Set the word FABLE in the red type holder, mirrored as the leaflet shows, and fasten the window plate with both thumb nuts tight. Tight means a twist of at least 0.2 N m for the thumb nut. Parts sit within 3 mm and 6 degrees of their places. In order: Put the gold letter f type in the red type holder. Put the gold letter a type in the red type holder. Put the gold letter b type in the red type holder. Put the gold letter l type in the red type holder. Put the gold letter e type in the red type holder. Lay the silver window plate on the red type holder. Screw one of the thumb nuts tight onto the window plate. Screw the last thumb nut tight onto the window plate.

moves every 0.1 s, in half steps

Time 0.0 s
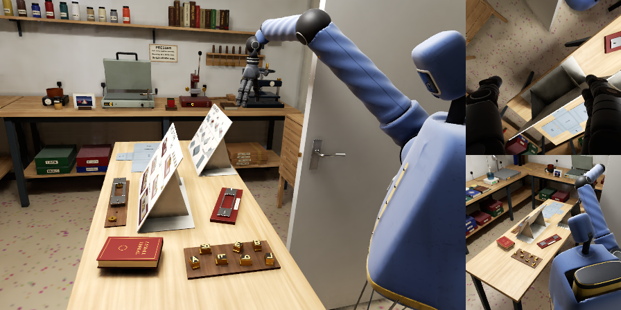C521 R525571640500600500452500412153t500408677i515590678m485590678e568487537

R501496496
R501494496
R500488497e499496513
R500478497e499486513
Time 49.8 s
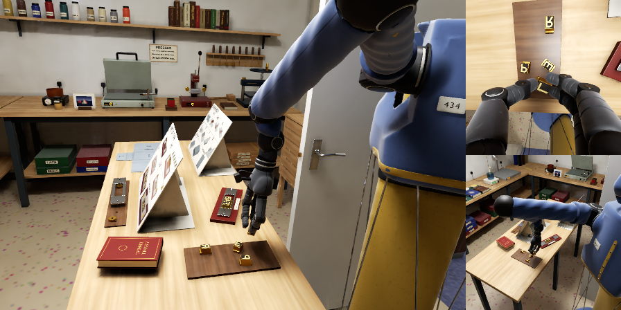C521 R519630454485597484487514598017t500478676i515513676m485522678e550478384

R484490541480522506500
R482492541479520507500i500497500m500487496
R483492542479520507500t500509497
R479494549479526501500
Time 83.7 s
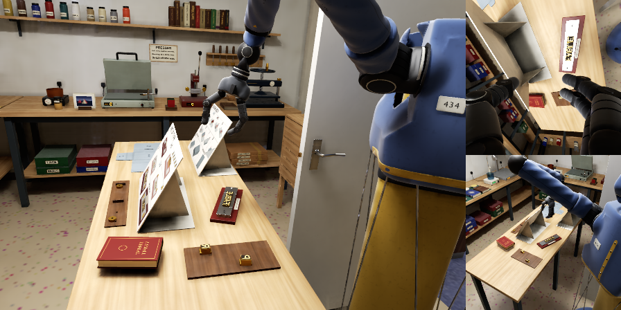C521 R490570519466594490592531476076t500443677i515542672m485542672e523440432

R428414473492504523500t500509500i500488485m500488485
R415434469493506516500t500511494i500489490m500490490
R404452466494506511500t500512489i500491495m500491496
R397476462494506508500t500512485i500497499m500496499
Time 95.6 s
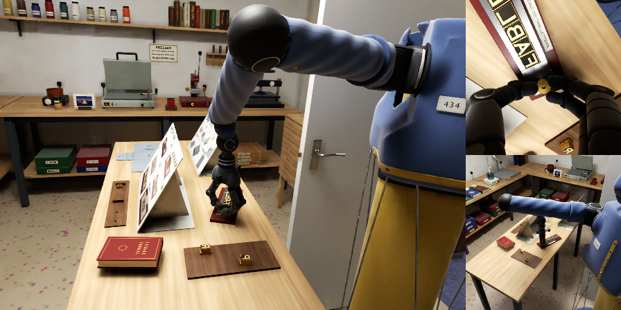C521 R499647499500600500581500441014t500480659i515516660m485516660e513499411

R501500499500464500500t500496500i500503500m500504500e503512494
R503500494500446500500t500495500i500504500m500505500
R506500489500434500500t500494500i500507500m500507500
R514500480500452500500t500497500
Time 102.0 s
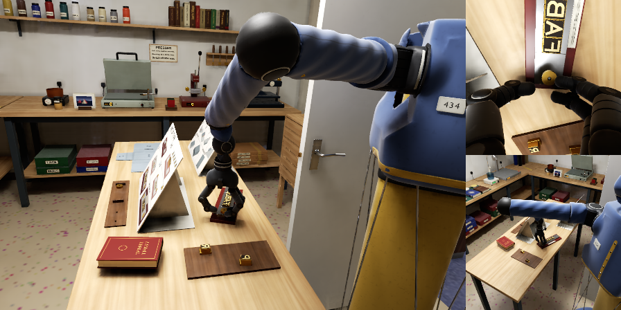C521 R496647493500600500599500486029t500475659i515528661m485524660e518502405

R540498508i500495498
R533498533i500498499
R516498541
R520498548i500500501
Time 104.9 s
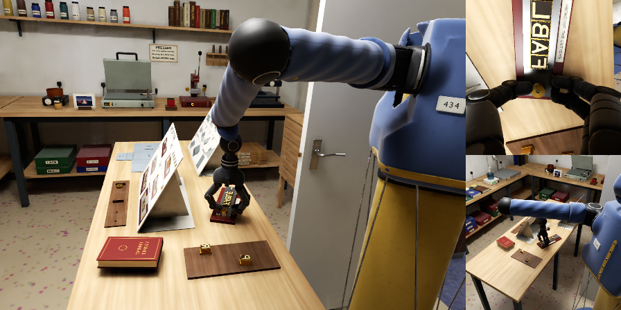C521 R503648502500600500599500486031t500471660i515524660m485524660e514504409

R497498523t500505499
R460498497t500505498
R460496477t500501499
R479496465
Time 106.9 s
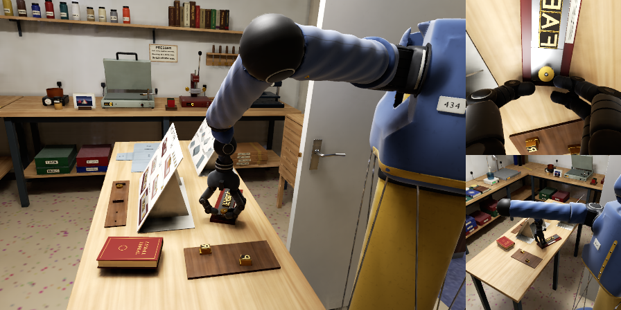C521 R499648493500600500599500486028t500475659i515525660m485524660e519502404

R531498534i500498500
R516496541e470508533
R521496547e469510534
R533496547t500503499e470510533
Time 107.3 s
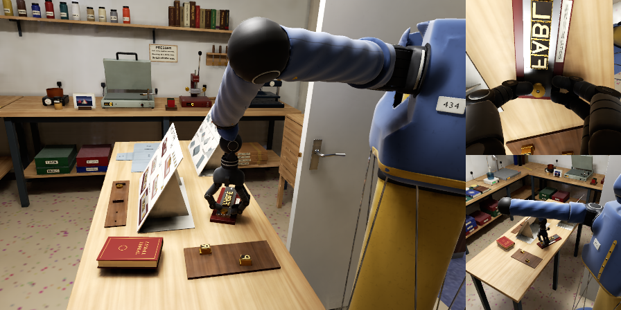C521 R503648502500600500599500486031t500470660i515524660m485524660e514504409

R527498527t500504499e482512521
hold
hold
hold
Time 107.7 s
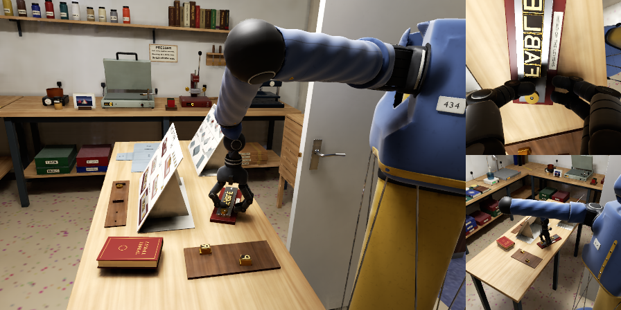C521 R505648504500600500599500486027t500475659i515524660m485524660e511505412

R475498497
R452498492t500499500
R462496476
R484496462
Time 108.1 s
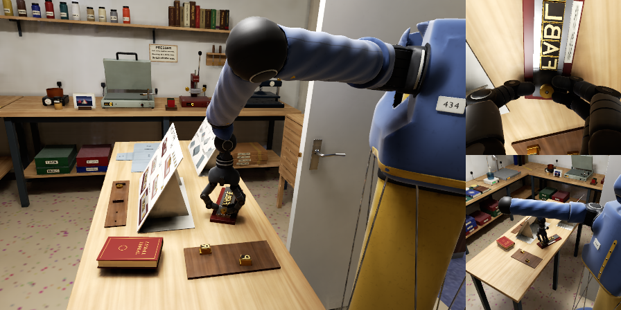C521 R497648500501600500599499486029t500474659i515524660m485526661e513504410

R492498449
R494498452
R513498479
R534498514
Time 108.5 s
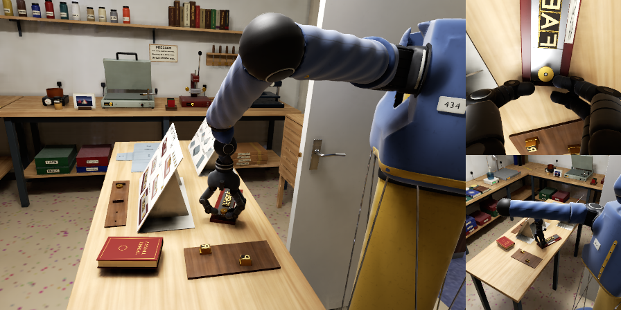C521 R498648493500600500599500485028t500474659i515525661m485524660e518502404

R531498534
R517496540
R520496545
R527498544t500504499
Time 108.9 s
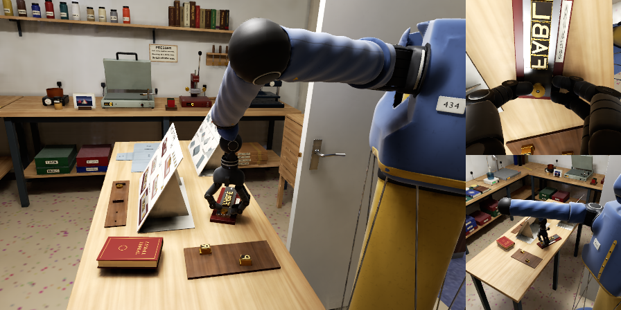C521 R502648502500600500599500486031t500470660i515524660m485524660e514504409

R499498524
R465498499t500504499
R466498475t500501500
R484498459t500499500e523490475
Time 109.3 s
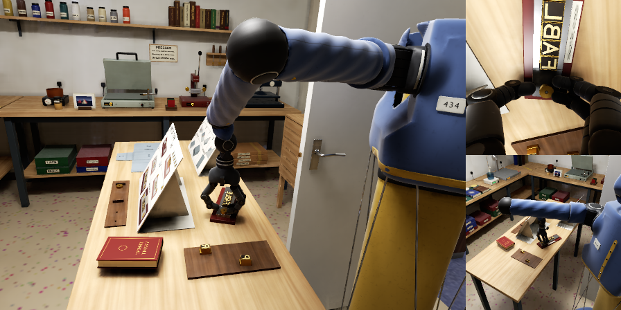C521 R498648500500600500599500486027t500475659i515524660m485526660e513504410

R490496451t500499500
R492496452
R513498479
R537500514i500496499
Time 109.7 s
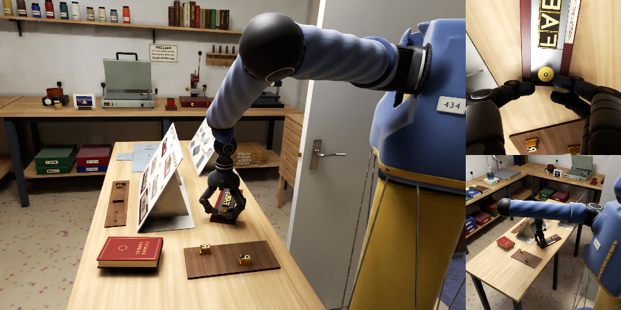C521 R498648493500600500599500485028t500474659i515525661m485524660e518502404

R531498534i500499499
R516496541
R520496545
R527498544t500503499
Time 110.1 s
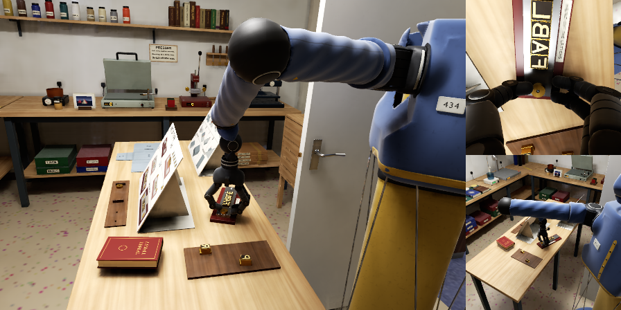C521 R502648500500600500599500486031t500471660i515524660m485524660e514504409

R499498524t500505499
R465498499
R466496475t500501500
R484496459t500499500
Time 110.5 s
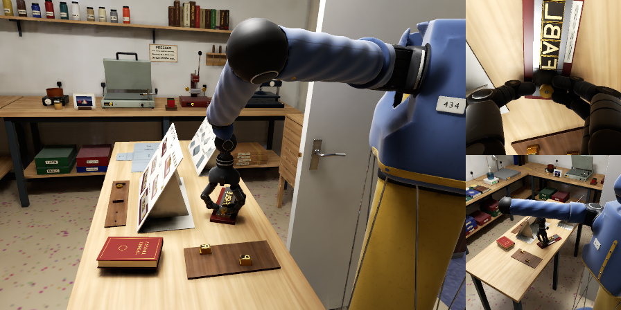C521 R498648501501600500599499486027t500475659i515524660m485526660e513504410

R490498451
R493498453m500499500
R513498479e511494489
R537498514i500497500
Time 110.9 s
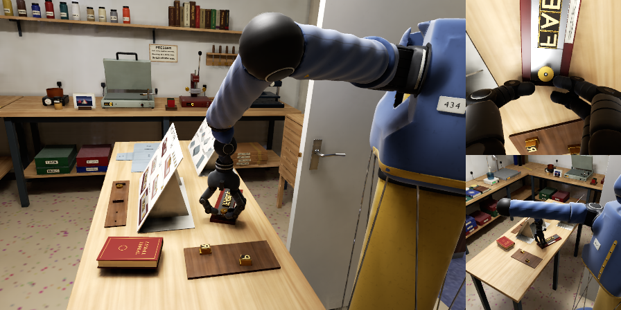C521 R498648493500600500599500485028t500474659i515525660m485524660e518502404

R530498535
R516498541
R520496545
R527496544t500503499
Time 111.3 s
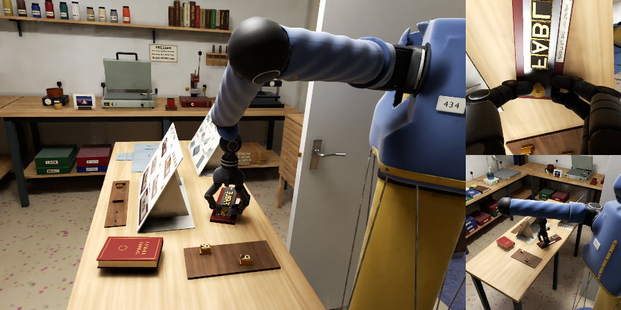C521 R502648502500600500599500486031t500471660i515524660m485524660e514504409

R499498524t500505499
R465498499t500504499
R466496475t500501500
R484498459t500499500
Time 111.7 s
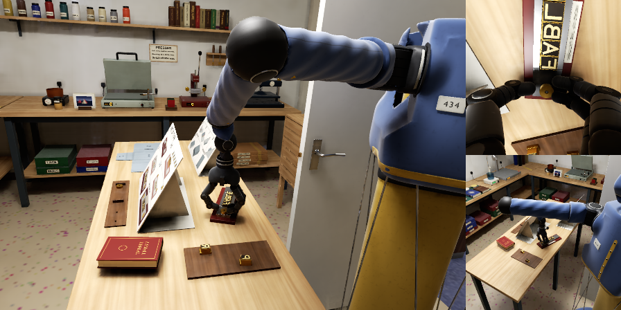C521 R498648500500600500599500486027t500475659i515524660m485526661e513504410

R490498451
R492498452500498500500
R507498476499480501500
R525498511499460501500
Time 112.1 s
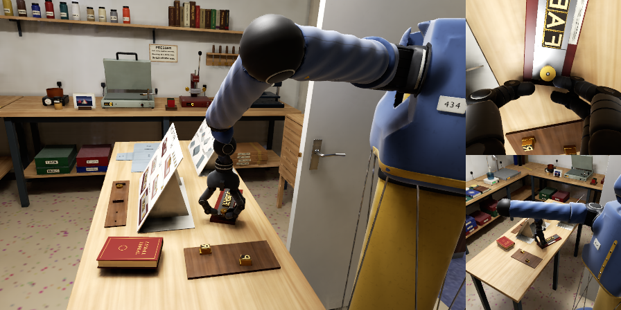C521 R498648493500600500600500496028t500474659i515525661m485524660e519503404

R523498531500438500500i500498499
R511498534500422500500e484530516
R506498523500438500500
R504496510500474500500i500501500
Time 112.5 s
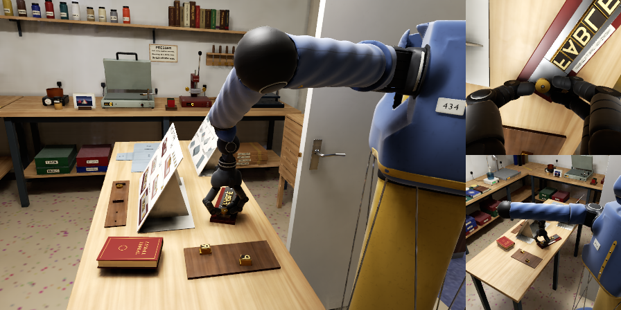C521 R500648498500600500591500541027t500474659i515524660m485524660e517508405

hold
R501498501500500500500
R501498501t500501500i500499500m500499500
Rt500505500i500495500m500495500
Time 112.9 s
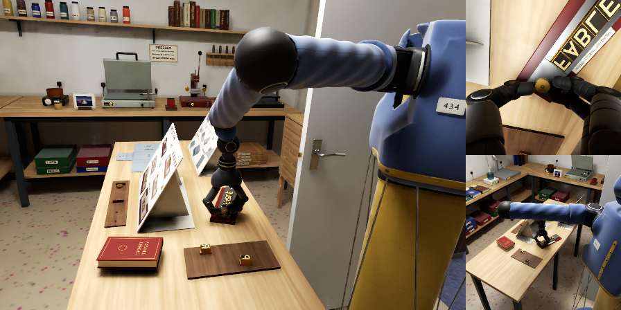C521 R500648498500600500591500542027t500475659i515524660m485523660e517508406

hold
Rt500504500i500495500m500495500
Rt500498500i500495500m500495500
Ri500495500m500495500
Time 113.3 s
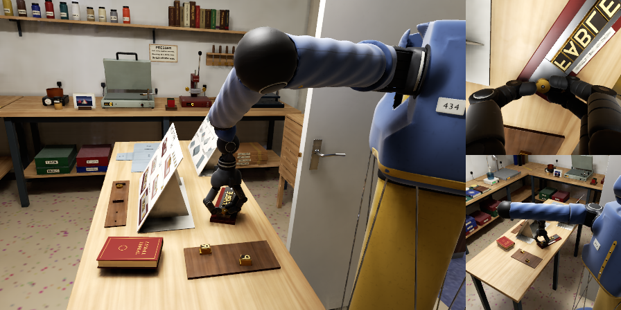C521 R500648498500600500591500542019t500477659i515519660m485518660e517508406

Ri500495500m500495500
Ri500495500m500495500
Ri500499500m500495500
Rm500495500
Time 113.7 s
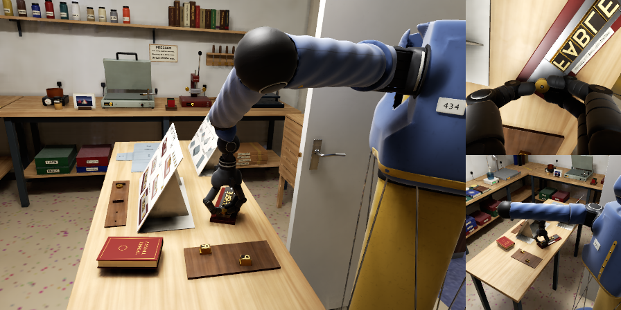C521 R500648499500600500591500542016t500475659i515515661m485511660e517508406

Ri500501500m500495500
Rt500506498i500496498m500498498
Rt500512495i500492496m500494495
Rt500517492i500487493m500489492
Ri500486493
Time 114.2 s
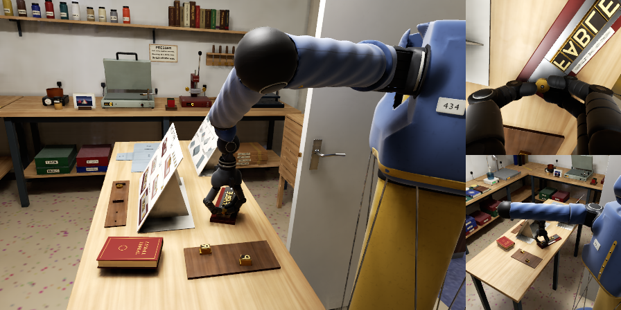C521 R500648498500600500591500542013t500478658i515515660m485511660e517508406

R503498503500510500500t500511495i500488494m500490494
R500498506499524501500
R500498506499534501500t500512494
R500498506500536500500t500514493i500487493m500488493
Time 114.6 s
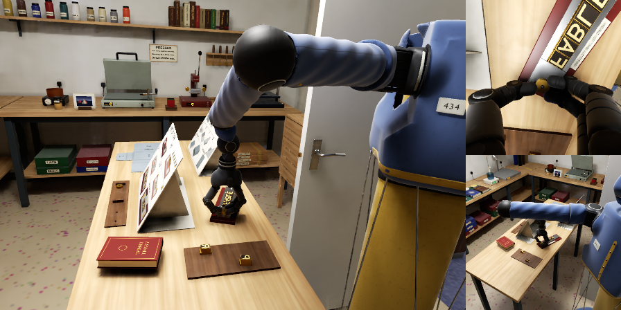C521 R500648498500600500595500531013t500478658i515515661m485511661e516507407

R501498504500530500500t500515492i500485492m500486492
R501498504500522500500t500516491m500486491
R501498504500516500500i500485491
R501498501500496500500
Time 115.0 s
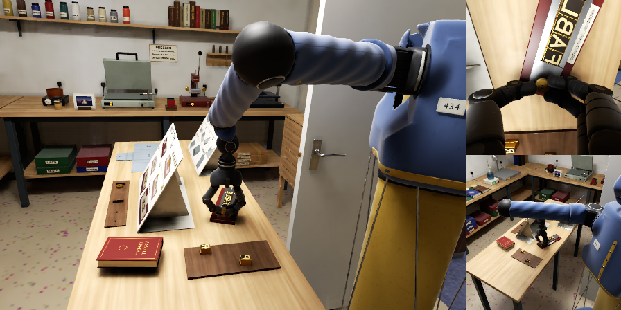C521 R500648498501600500599499510013t500478658i515515661m485512661e515506407

hold
hold
R503496503
hold
R503498503499502501500
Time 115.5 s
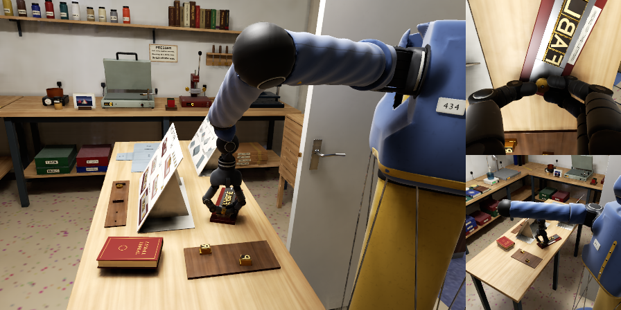C521 R500648498501600500599499514013t500479658i515515661m485511661e516506407

R503496506500512503500
R503496508500520503500
R504496507499520501500
R504496507500516500500
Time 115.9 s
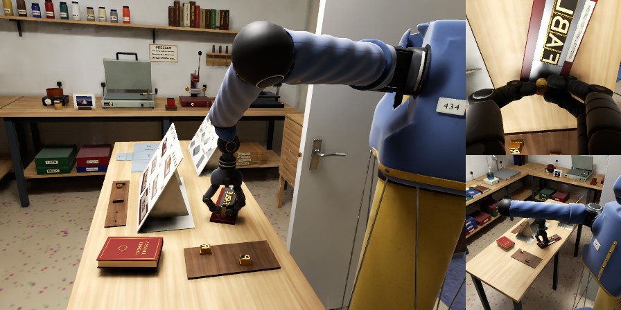C521 R500648498500600499600500504013t500478658i515515661m485511661e515505408

R504498507500510500500
hold
hold
R504496507500498500500t500510495i500490495m500490495
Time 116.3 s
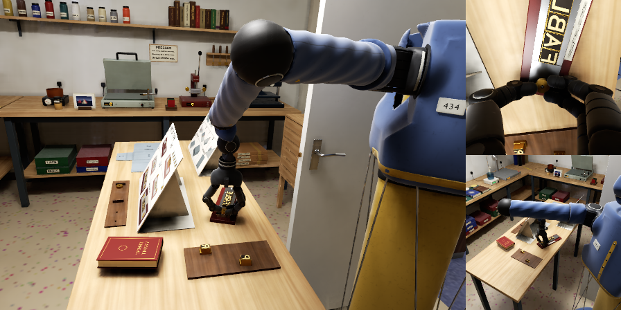C521 R500648498500600499600500500013t500478658i515515661m485512661e515505408

R504494507500496500500t500503499i500497499m500498499
R504492507501496501500t500499500i500501500m500501500
R504490507501496501500t500497500i500503500m500503500
R503482506t500496500i500505500m500504500
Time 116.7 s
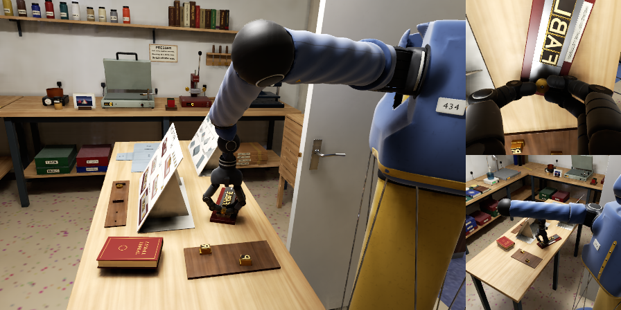C521 R500647499499600500600501504014t500478659i515515661m485513662e515505407

R503468503t500495500i500507500m500507499
R503434500t500493500i500510499m500515498
R503400500500500503500t500497500m500512499
R500380503499500510500i500505500m500507500
